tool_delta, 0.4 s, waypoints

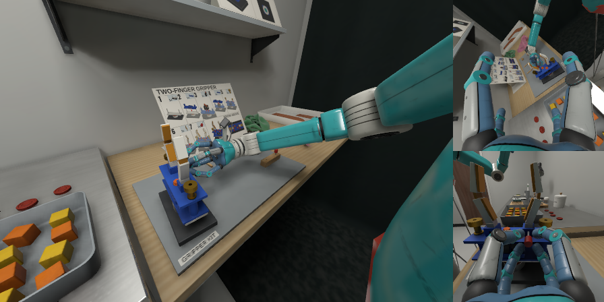R -92 207 324, -82 -1 -57, -41 71 58, 23, tips 0 -17 123, 18 0 123, 0 19 122, -18 0 123. L -298 -81 101, 66 46 60, 67 0 -74, 126, tips 0 73 123, 73 0 123, 0 -73 123, -73 0 123. Base. Head -42 28. Camera 1184, 0 47 88, 100 0 0

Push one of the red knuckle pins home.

R499500488t500500500i499500500m500500501r499500500 L500500500 B500500500
